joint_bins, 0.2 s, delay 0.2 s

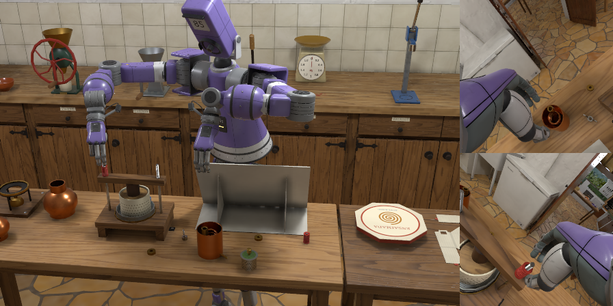R joints 105 55 -95 97 92 -48 -2, 529 -176 1103, 4 2 -100, 72 69 5, 32, tips 15 23 124, 24 70 126, 6 70 125, -10 40 66. L joints 114 59 -94 130 69 -91 90, 406 196 1140, -11 -5 -99, -93 -35 12, 49, tips 15 -15 124, 21 -78 125, 4 -78 125, -12 -79 122. Torso joints 522. Base. Camera 1653 1230 1959, -72 -54 -43, -59 81 -2

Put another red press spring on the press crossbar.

123 164 132 155 110 146 147 86 128 128 128 128 128 128 128 128 128 128 128 128 119 155 125 133 124 157 85 130 128 128 128 128 128 128 128 128 128 128 128 128 128 128 128 128
